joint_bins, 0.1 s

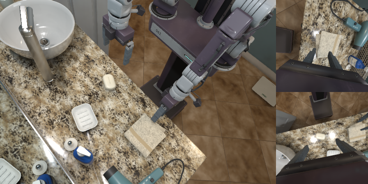R joints -13 25 85 0 70 13, 449 -96 256, 0 0 -100, 0 100 0, 110. L joints -1 28 134 2 -4 -91, 433 184 93, 37 0 -93, 93 1 37, 50. Torso joints 730. Camera 796 268 847, -43 -26 -87, -72 67 16

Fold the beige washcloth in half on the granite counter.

128 127 128 128 129 128 255 128 127 129 130 129 127 117 122
